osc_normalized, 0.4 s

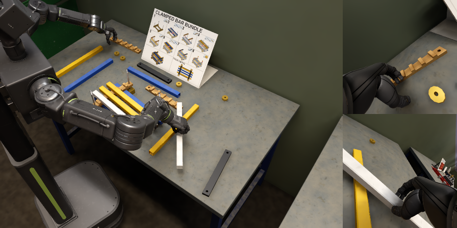R 498 -375 79, 0 -1 -100, 79 -61 0, 20, tips 12 23 104, 19 55 105, 5 55 105, -9 36 47, -18 35 43. L 606 432 65, 0 -1 -100, -90 -43 0, 38, tips 12 -14 105, 20 -65 105, 5 -64 106, -8 -34 55, -18 -32 50. Base. Camera -33 -1068 1190, 38 54 -75, 80 -60 -2

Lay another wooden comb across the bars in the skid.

[-0.001, 0.002, 0.001, 0.000, 0.000, 0.000, 0.87, 0.000, 0.000, 0.000, 0.000, 0.000, 0.000, 0.000, 0.000, 0.000, 0.000, 0.000, 0.000, 0.000, 0.000, 0.000, 0.000, 0.000, 0.000, 0.000, 0.000, 0.000, 0.04, 0.000, 0.000, 0.000, 0.000, 0.000, 0.000, 0.000, 0.000, 0.000, 0.000, 0.000, 0.000, 0.000, 0.000, 0.000, 0.062, 0.446, -0.211]
